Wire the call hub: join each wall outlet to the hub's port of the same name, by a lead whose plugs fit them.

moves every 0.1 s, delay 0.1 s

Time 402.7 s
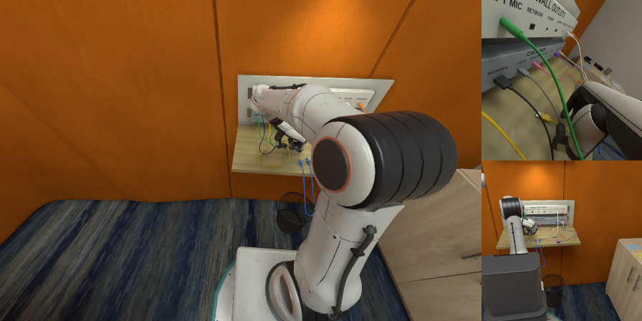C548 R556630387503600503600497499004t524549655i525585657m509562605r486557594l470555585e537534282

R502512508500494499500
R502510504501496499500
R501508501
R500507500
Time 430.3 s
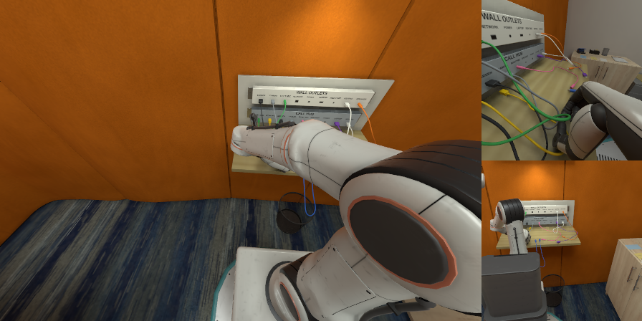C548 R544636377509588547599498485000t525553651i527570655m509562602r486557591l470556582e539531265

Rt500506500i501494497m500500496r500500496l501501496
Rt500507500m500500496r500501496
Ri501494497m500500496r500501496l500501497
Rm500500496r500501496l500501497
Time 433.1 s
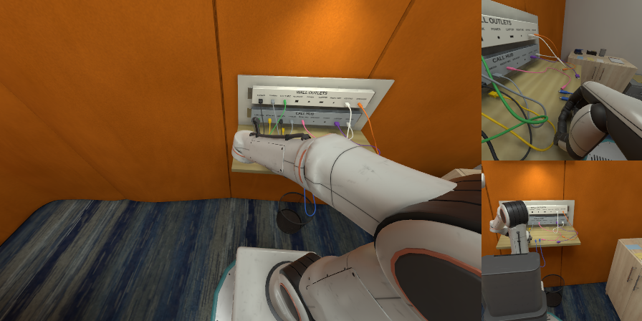C548 R545634368510588546599497485000t524556653i527572656m509563592r486560582l469558574e542531256

R501487508493507501500t500487501i498517501m500499507r500498506l501498507
R501488510493507501500t500487501i498518501m499500512r500498511l501499505
R500492512496505501500i498511500
R499497513498503501500t500497501m500500506l500500502
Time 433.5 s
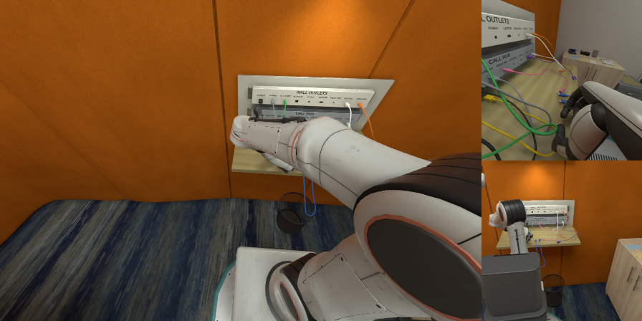C548 R546630370512592538597497477006t524546654i526586657m509561597r486558586l469556579e540531262

R499501513l500500502
R500505511m500500501l500500502
R500507507l500500502
R500508504501499500500t500501500i500499500r500500501l501500502
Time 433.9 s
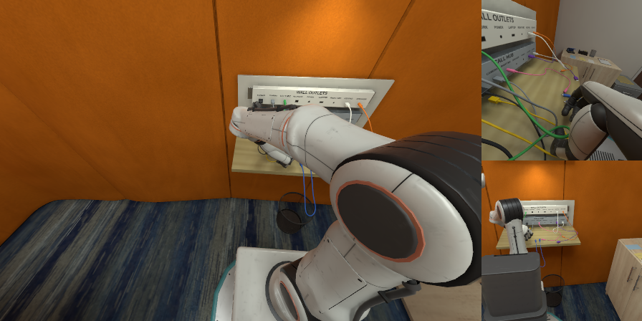C548 R545630376512593535596497474016t524541655i524593656m509561605r486557593l469556582e537532268

R500509502
R501509501l501499501
R501507501l500499501
hold
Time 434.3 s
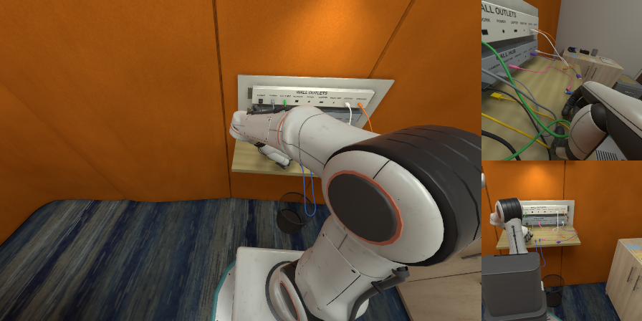C548 R545634377512593535597497474015t524541655i524593657m509561605r486557594l470556584e536532271

hold
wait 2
Rt500502500i500498500
Rt500504500i500495500
Rt500504500
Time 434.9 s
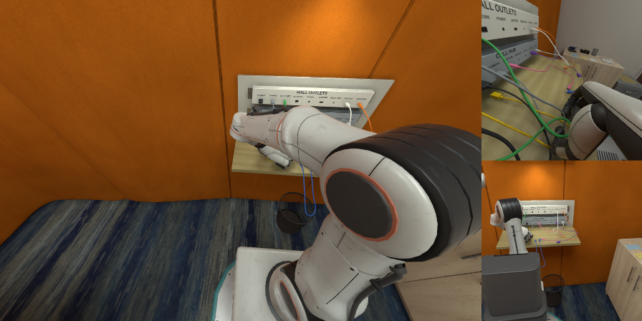C548 R545635378512593535597497474014t524542655i524592657m509561605r486557594l470555584e536532271

Rt500503500i501495500
Rt500502500i501495500
Rt500502500i501495500
Rt500503500i500495500
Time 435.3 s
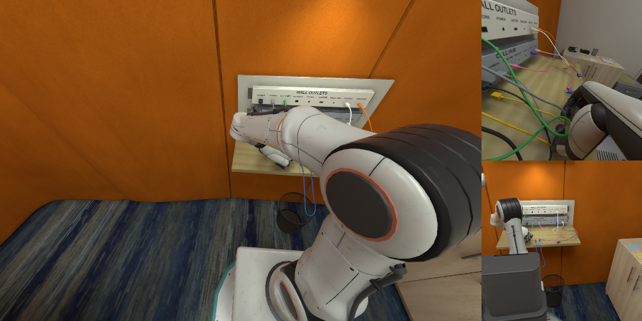C548 R545635378512593535597497474007t524546655i525586657m509561605r486557594l470555584e536532271

Rt500504500i500495500
Rt500504500i500494500
Rt500504500i501494500
Rt500504499i501494499
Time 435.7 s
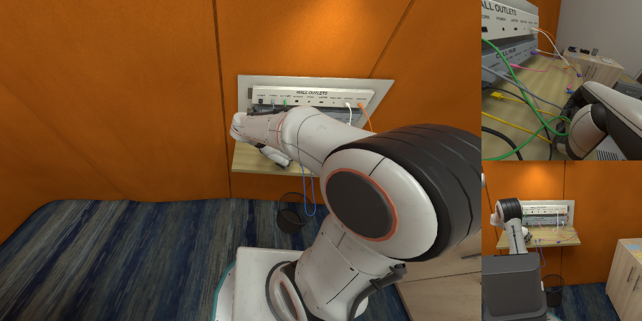C548 R545635378512593535597497474000t524550655i526580657m509561605r486557594l470555584e536532271

Rt500504499i501494499
Rt500504500i501495499
Rt500504500i501495499
Rt500501499i500499499
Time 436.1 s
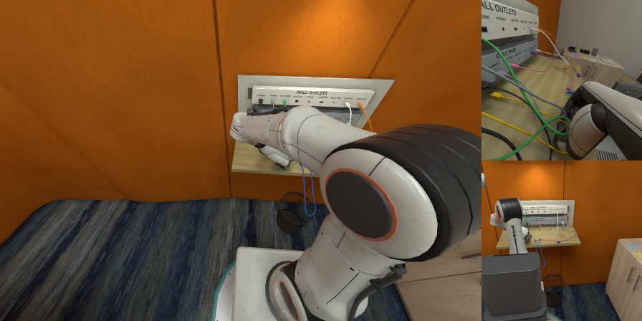C548 R545635378512593535597497474000t524553655i527575657m509561605r486557594l470555584e536532271

Rt500504497i500495497m500500499r500500499
Rt501507496i501492495m500500496r500500496l501501497
Rt501510495i502490494m500500495l501501496
Ri502490495m500500495r500500496
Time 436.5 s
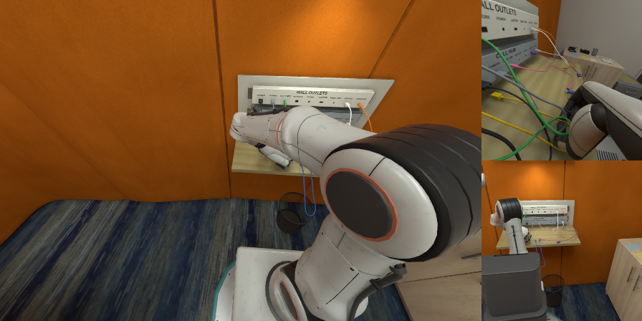C548 R545635378512593535597497474000t525554655i527574657m509562603r486557593l470556583e536532271

Rm500500495r500500496l501501496
Rm500500496r500500496
Rm500500496r500500496l500501497
Rm500500496r499501496l500501497
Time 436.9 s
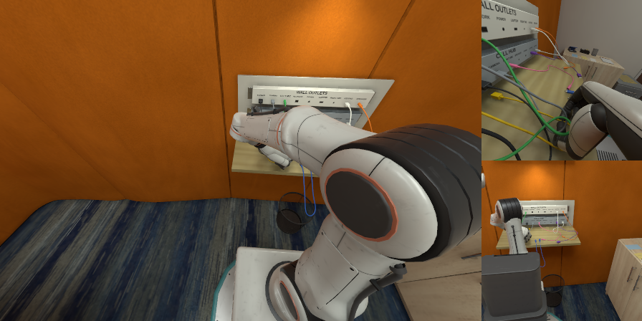C548 R545635378512593535597497474000t525554654i527573657m509562597r486557587l470557578e536532271

Rm500500496r499501496l500501497
Rm500500496r500501496l500501497
R501500498m500501497r500501497l500501497
R501499493m500502498r500502498
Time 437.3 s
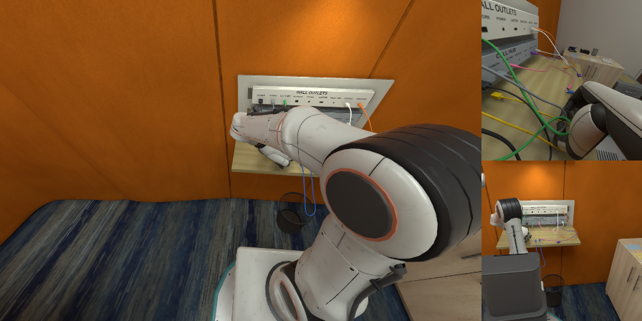C548 R545635378512593535597497474000t525554654i527573657m509562592r486558583l470558575e536532271

R501498486m500502498
R502497482r499502499
R502497481r499502499
R502497482
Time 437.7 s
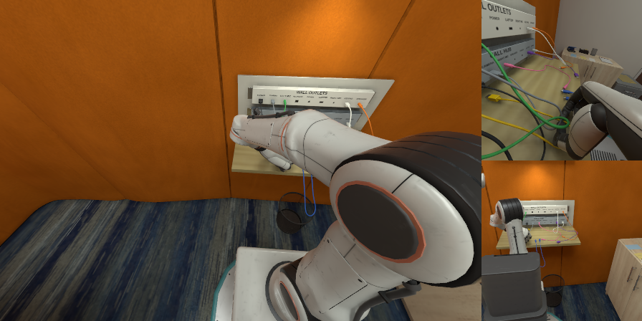C548 R545635374512593536597497474000t525554654i527573657m509564589r486559580l469559572e538531267

R502498483
R502499488
hold
hold
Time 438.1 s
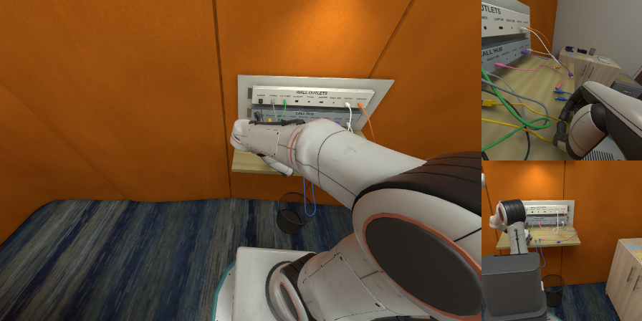C548 R546634366512593536597497474000t525554654i527573657m509564589r486561580l469559572e540531261

hold
hold
hold
R501499494
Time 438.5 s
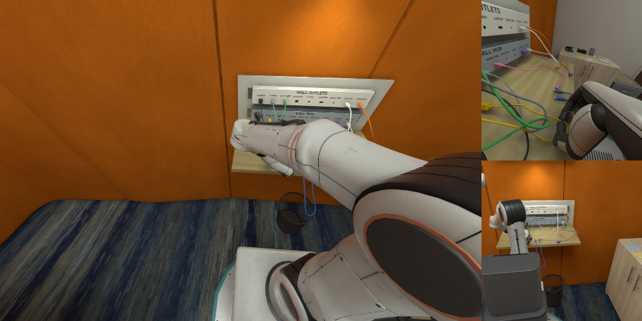C548 R546634366512593536597497474000t525554654i527573657m509564589r486561580l469559572e540531261

R502499489
R503499487
R503500487
R503500487
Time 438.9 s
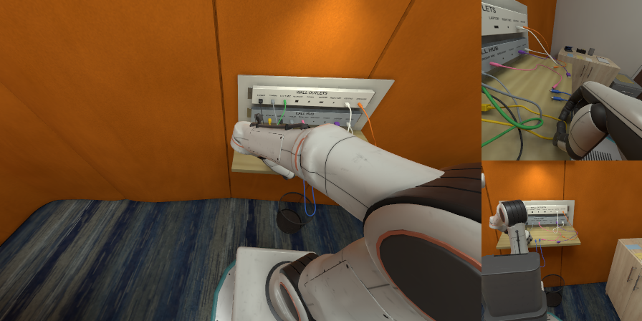C548 R546634362512593536597497474000t525554654i527573657m509564589r486561580l469559572e542531258

R502500488
R502500492
Rt500510496
hold
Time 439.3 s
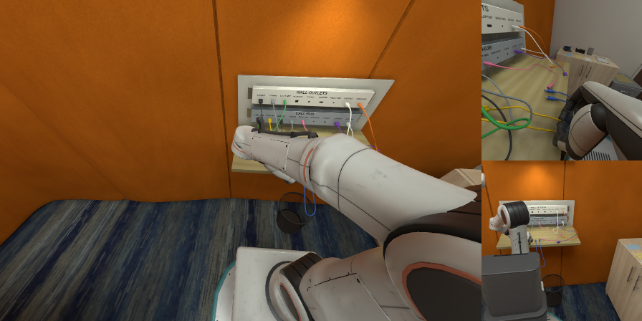C548 R547634358512592536597497474000t526554654i527573656m509564589r486561580l469559572e543531253

hold
hold
R501502503
R502503507
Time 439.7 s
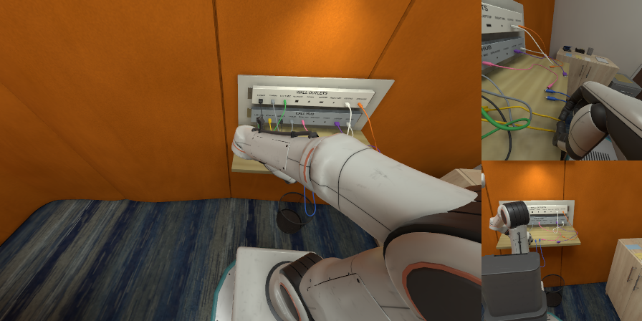C548 R547634358512593536597497474000t526554655i527573657m509564589r486561580l469559572e543531254

R503504510
R503503511
Rt500505497i501497497m500500503r500499502l501499502
R501500501t499497499i499507499m500497509r500499505l501498504
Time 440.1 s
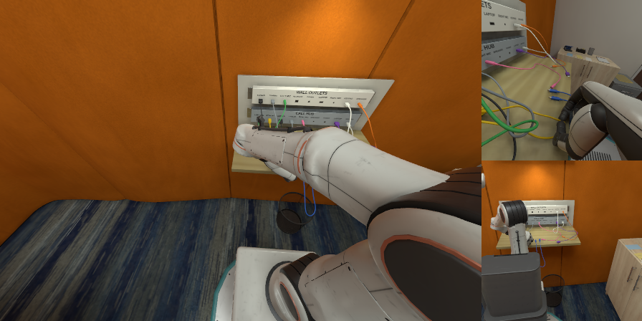C548 R548635362512593535597497474000t525554655i527573657m509564589r486561580l469559572e541531258

Rt499492500i498514500m500498514r500496510l501497509
Rt500490501i498514501r500498511l501498506
Rm499500507r500499507l500499503
Rt500498500i500502500r500500503l500500502
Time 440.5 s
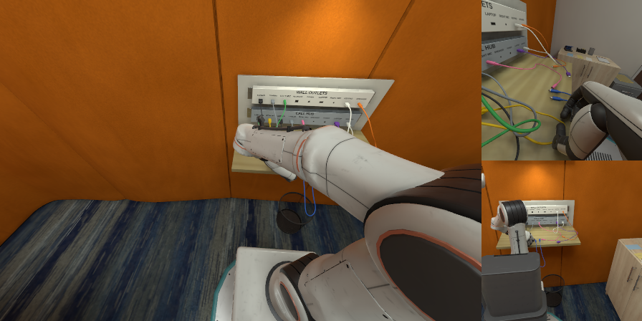C548 R548636363512593535597497474006t524547654i525586657m509562602r486557590l470556580e541531258

Rm500500502r500500502l500500502
Rl501500502
Rl501500502
R500499500l501500502
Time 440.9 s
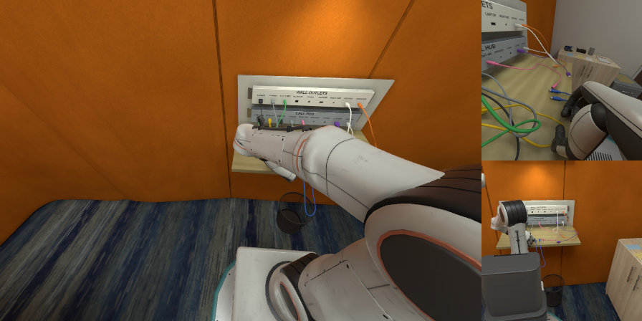C548 R548636363512593535597497474009t524545654i525589657m509562605r486557594l469556582e541531258

R501496501
R502492502
R502490504
R502491505
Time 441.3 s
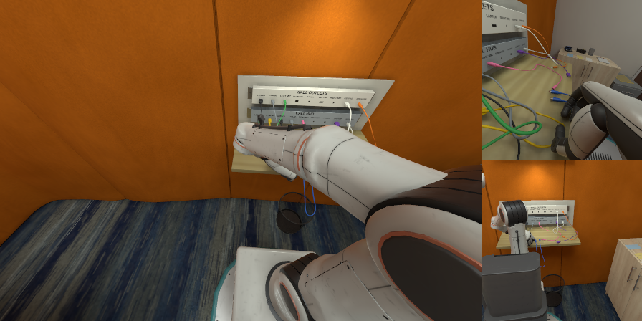C548 R548634363512593535597497474009t524545654i525589657m509562605r486557594l470556584e542531258

R503492507
R503494508
R502496505
hold
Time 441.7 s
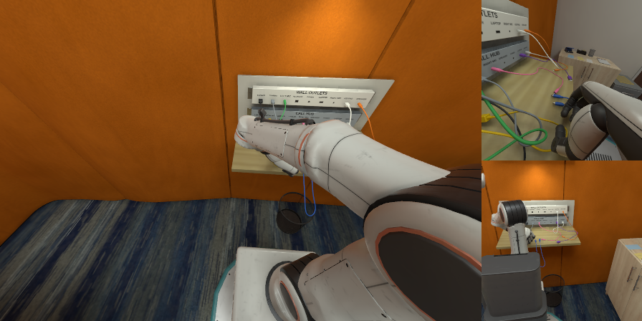C548 R549631366512593535597497474009t524545654i525589657m509562605r486557594l470556584e541531258

hold
hold
R504501506502493499500
R508503513504488499500t500503500i500497499m500500499r500500498l500500499
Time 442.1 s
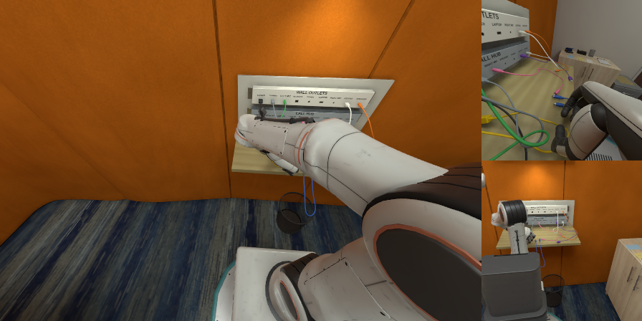C548 R550630367512593536597497476009t524545654i525589657m509562605r486557594l470556584e541531259

R507506515503491500500t500502500i500498500m499500500r500500499l500500501
R504508514i500498500l500499500
R503509513t500504498i500496498m500500497r500500497l501500498
R502509510t500499500i500499500m500500501r500500501l501500500
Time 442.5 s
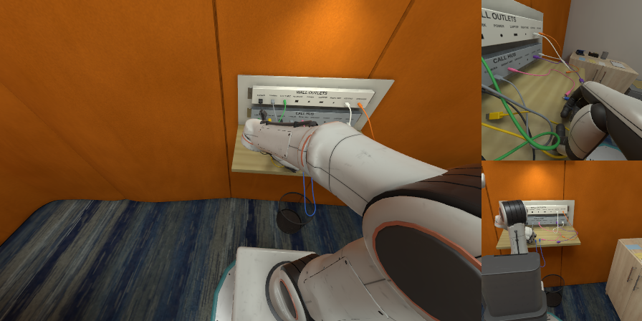C548 R552633374508591540599497486006t525547654i525587657m508561605r486557593l469555584e541531259

R501508507t500502499i500497499m500500499r500500499l501500500
R501508503t500500501i500500501m500501502r500500502l500500502
R501505501t500501500i500498499m500501500r500501500l500501500
Rt500504500i501495498m500501497r500501497l500501497
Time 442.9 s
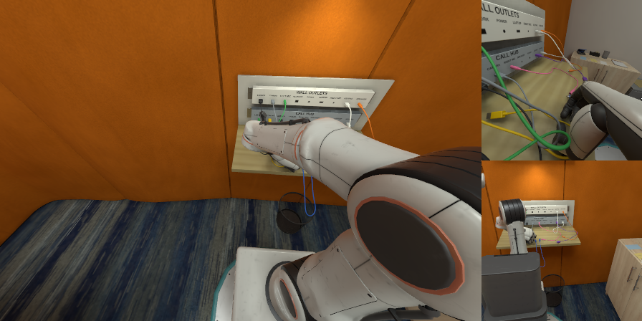C548 R552636376508591540599497486003t525549652i525585656m509562604r486557593l470556584e540531263

Rt500507499i501492497m500500495r500500496
Rt500506499m500500495r500500496l501501496
Rt500505500i501495499m500500496r500500496l501501497
Rm500500496r500500496l501501497
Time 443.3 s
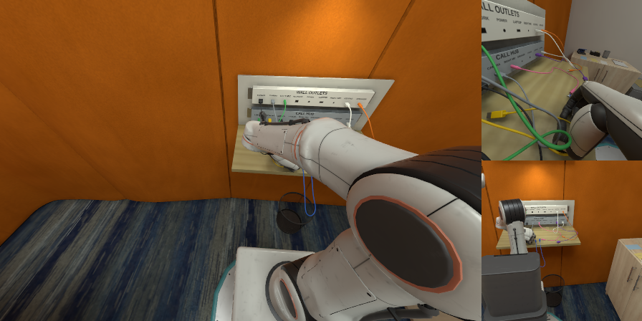C548 R552637377508591540599498486000t526555651i527578653m509562598r486558589l470557580e540531263

Rt499504500i500496499m500500496r500501496l500501497
Rt499504500i500496499m500500496r500501496l500501497
R501500500500500500500t500505500i501496499m500500496r499501496l500501497
Rt500505499i501495498m500501496r499501496l500501497
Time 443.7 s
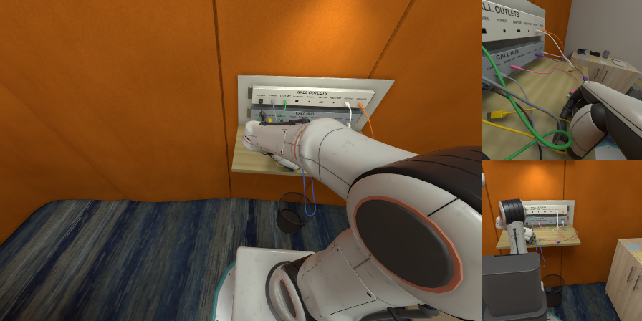C548 R552636377508591540599498486000t526556652i527577654m509562593r486558584l469559576e540531263

Rt500506499l500501497
Ri501494498m500502498r500502498
hold
Rr500502499
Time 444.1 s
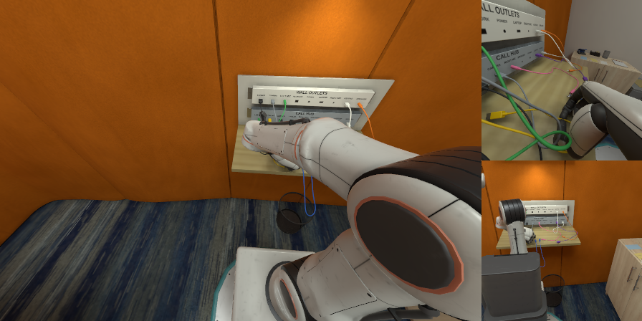C548 R552636377508591540599498486000t526557653i527577655m509564589r486560580l469560573e540531263

R501503499t500506498i501493497
R501504498
R501504498499500499500
hold
hold
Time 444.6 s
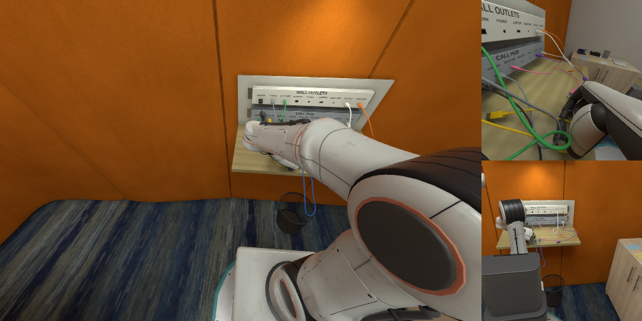C548 R552636377508591540599497486000t526557653i527577655m509564589r486561579l469560572e540531263

R501501495
R501497491
R502494487500500500500
R503492485i501494497
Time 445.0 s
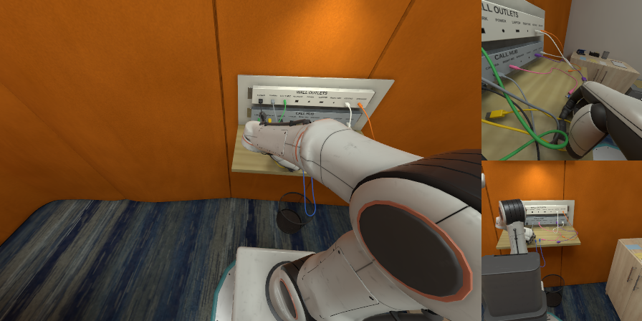C548 R552636375508591540599497486000t526557653i527577656m509564589r486561579l469560572e540531262

R504492484t499503499i500497499
R504493484t499502500
R504495483498501500500m500500501
R504497482497503501500
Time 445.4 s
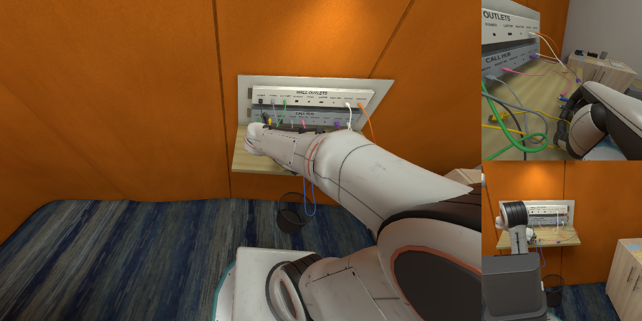C548 R553633368508591540599497486000t525556654i526577656m509564589r486561579l469560572e543531254

R504499482496504501500r500500501l501499501
R505499483496503500500t500503499
R505500483496503500500i501496498
R504499483496503501500
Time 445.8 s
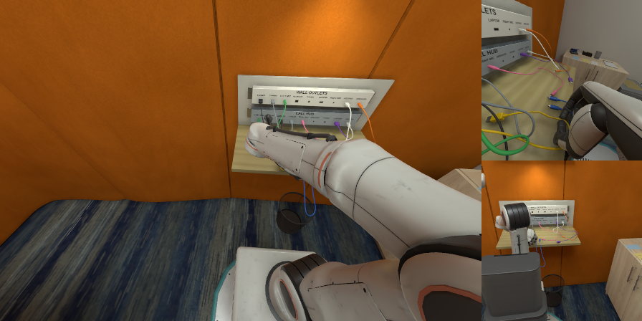C548 R555632360509593535598497482000t525556654i526577657m509564590r486561580l469559573e544531249

R504499483496503501500
R504500485497503500500
R502500491498502500500
R501500496
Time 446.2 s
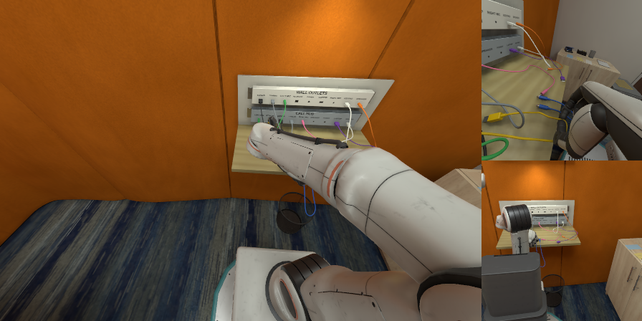C548 R557632353510595530598497478000t525556654i526577657m509564590r486561581l469559573e545532245

Rt500504498i501495497r499500499
Rt500505498i501494497l500500499
Rt500507497m500500499
R498494501i501493496r500501499
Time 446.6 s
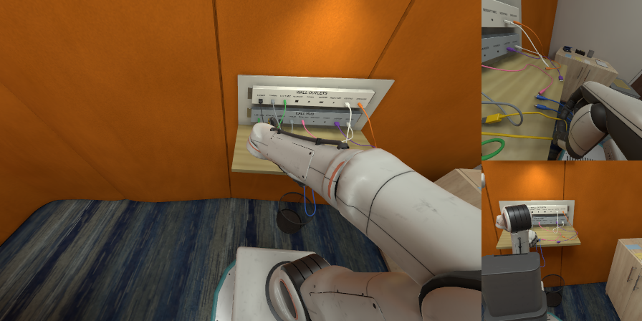C548 R557632352510595529597497477000t526556654i527577656m509564590r485560580l469559573e545532245

R496485502t500508497i501492496
R495479503
R496478504t500507497i501493496l500501500
R497477506499501500500t500506497i501494497
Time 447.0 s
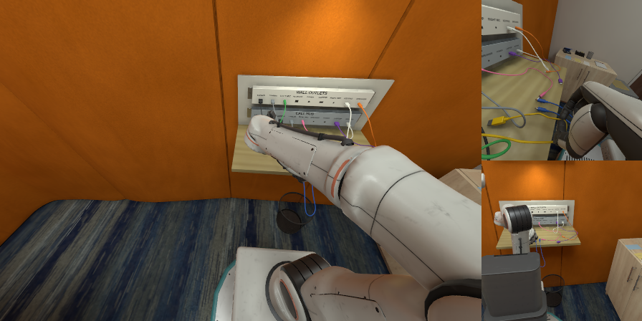C548 R555626353510595529597497477000t525557654i526577656m509564589r486561579l469559572e546532244

R497476506496502501500
R498475506495502502500l501500500
R500474507494502502500t500507497i501493496
R500473507494503501500t500508497i501492496
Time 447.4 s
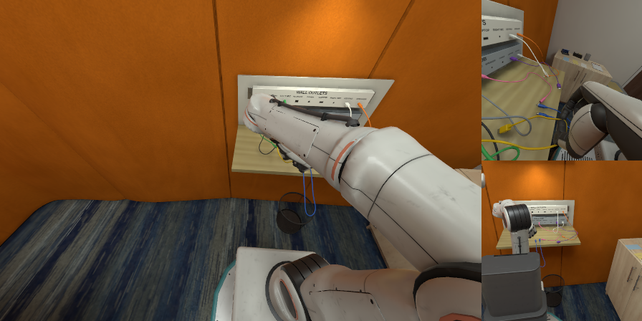C548 R554616355509597525597497476000t525557654i526577656m509564589r486561579l468560572e545532246

R500474507494503501500
R500475506495503501500
R500477505495503501500t500508496
R500484504496501501500
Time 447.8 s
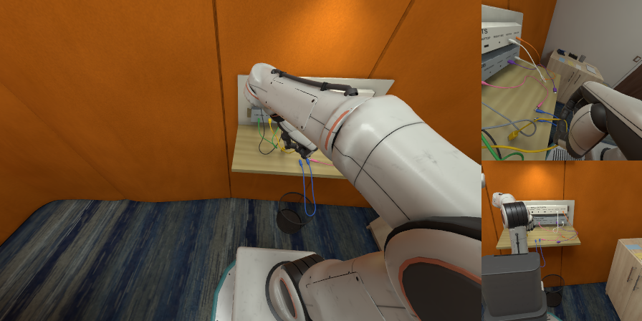C548 R553603358507599515596497471000t525557654i526577656m509564589r486561579l469560572e543531252

hold
hold
hold
hold
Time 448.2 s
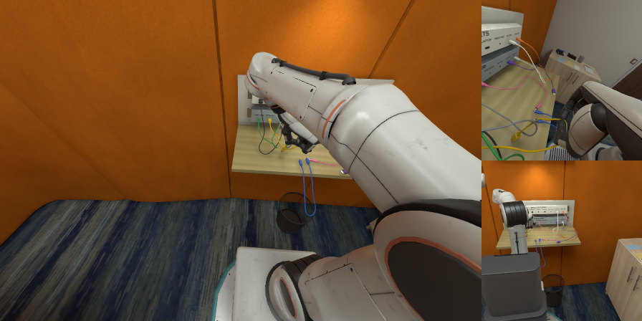C548 R553600358506599512596497471000t525557654i526577656m509564589r486561579l469560572e542531255

hold
hold
hold
hold
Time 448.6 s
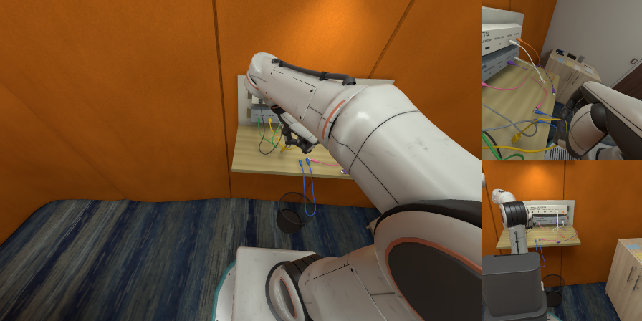C548 R553601358507599512596497471000t525557654i526577656m509564589r486561579l469560572e542531255

hold
R506491503501503500500
R511484506501505500500
R512481508500505500500
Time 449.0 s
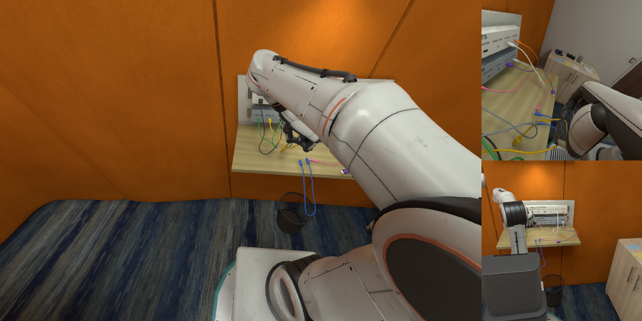C548 R555598360507599513595497468000t525557654i526577656m509564589r486561579l469560572e542531256

R512482509499505500500
R514483510500505500500
R516486510500506500500
R518489511499507500500
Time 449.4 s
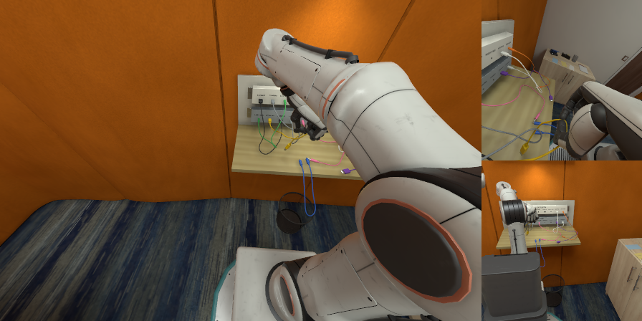C548 R560591364508599512592498461000t525557654i526577656m509564589r486561579l469560572e541531261

R518493512499507500500
R519495512499507500500
R520495512499507500500
R519496511499507500500
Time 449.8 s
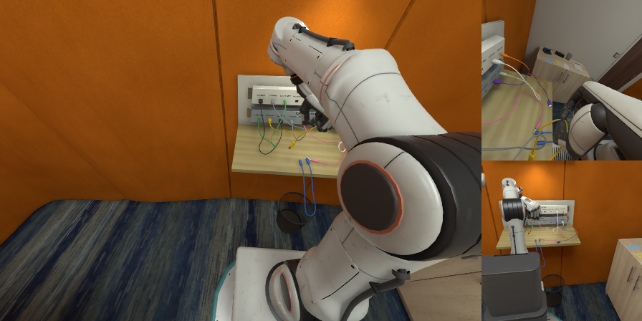C548 R568588369508599509587497451000t525557654i526577656m509564589r486561579l469560572e540532270

R516497509499506500500
R510498505
Rt500507497i501493496
R500499499t500506497i501494497
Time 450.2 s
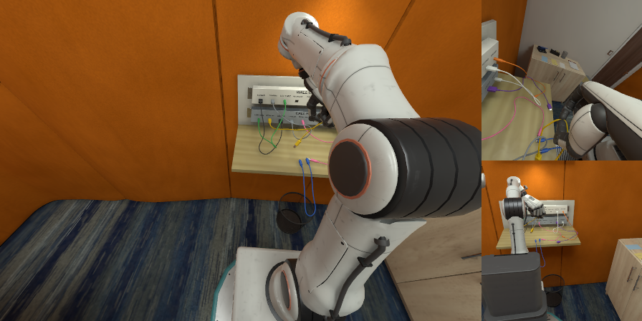C548 R574587372508599506584497445000t525557654i526577656m509564589r486561579l469560572e540533278

Rt500503498i501496498
hold
Rt500503499m500500501
Rr500500501l501499501
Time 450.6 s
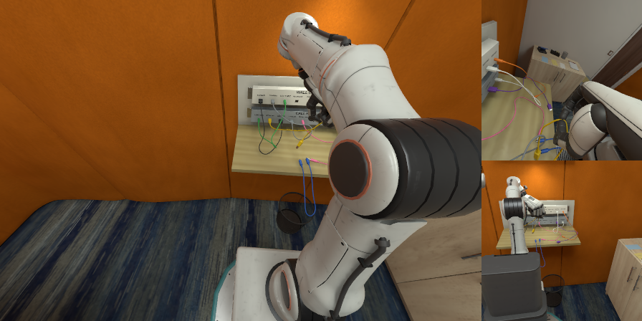C548 R574587372508599507584497446000t525556654i526577657m509564589r486561579l469560572e540533278

hold
hold
hold
hold
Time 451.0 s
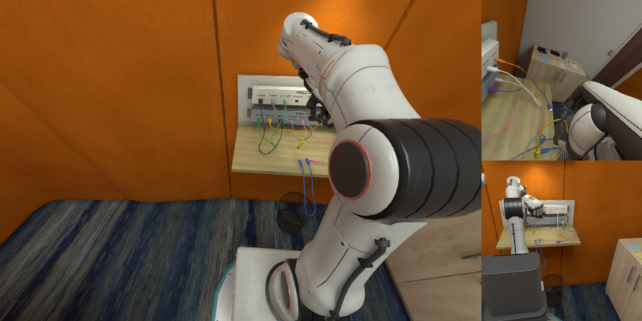C548 R574587372508599507584497446000t525556654i526577657m509564590r486561580l469559573e540533278

hold
hold
R498492503495496497500
R495485507490491493500
